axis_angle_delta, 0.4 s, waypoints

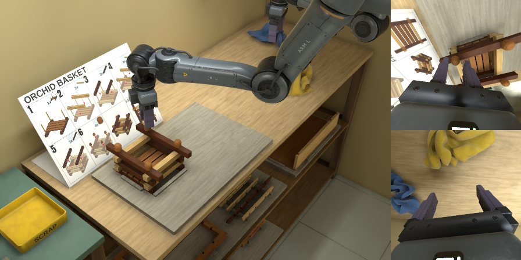R 336 -375 174, 0 0 -100, 0 100 0, 94. L 546 291 145, 0 0 -100, -71 70 0, 36. Base. Camera -20 1189 958, 32 -71 -63, -91 -41 0

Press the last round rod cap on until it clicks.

right position: 0.0 0.0 0.0
left position: -6.1 -0.5 2.6; rotation: -0.44 0.89 0.06 0.4; gripper: 8.4
base: 0.0 0.0 0.0
